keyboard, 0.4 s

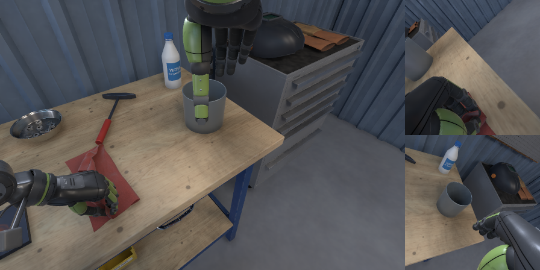R 8 154 257, 0 100 0, 15 0 99, 96, tips 15 -12 123, 21 106 124, 4 106 125, -13 107 122, -28 104 102. L -226 473 242, 7 100 4, -86 8 -50, 0, tips 17 -47 120, 22 -61 125, 4 -51 124, -13 -59 123, -29 -60 110. Camera 502, 0 69 73, 100 0 0

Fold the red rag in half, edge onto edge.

L> a5 r16 w6 k4 e1 j7 z34 thumb 0 2 0 index 0 -2 0 middle 0 -4 -1 ring 1 -1 -1 little 0 -3 0
